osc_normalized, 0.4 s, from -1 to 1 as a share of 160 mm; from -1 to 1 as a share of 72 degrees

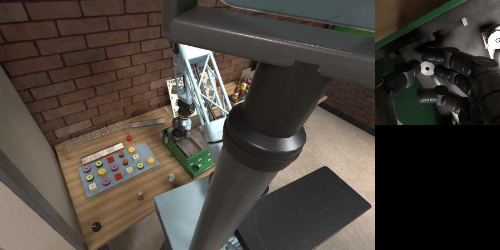R 615 -61 61, 4 12 -99, -30 -95 -13, 18, tips 0 -38 176, 30 -11 160, 0 4 170, -30 -19 145. Base. Camera -126 310 947, 63 -37 -68, -43 -90 9

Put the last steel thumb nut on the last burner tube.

[-0.005, 0.010, 0.004, 0.003, 0.003, 0.000, 0.95, 0.000, 0.000, 0.000, 0.000, 0.000, 0.000, 0.000, 0.000, 0.000, 0.000, 0.000, 0.000, 0.000, 0.000, 0.000]
